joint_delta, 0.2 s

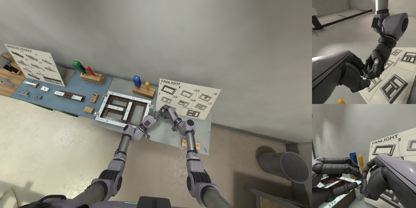R joints 2 -4 71 93 -43 -58, 480 -9 121, 21 84 -50, 89 5 45, 0, tips 15 39 108, 21 50 110, 5 44 64, -12 42 58, -28 39 52. L joints -2 -4 64 127 -56 -156, 456 2 135, 81 -45 -38, -14 48 -87, 18, tips 15 -31 124, 22 -64 125, 5 -64 125, -11 -40 66, -27 -37 60. Torso joints 707. Base. Camera 216 4 945, 36 3 -93, 8 -100 0

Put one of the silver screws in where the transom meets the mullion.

R500500500500499500500t501504498i500495497m500500500r500499501l500499501 L505499494498500499501t500500500i500500500m500499499r500500501l500500499
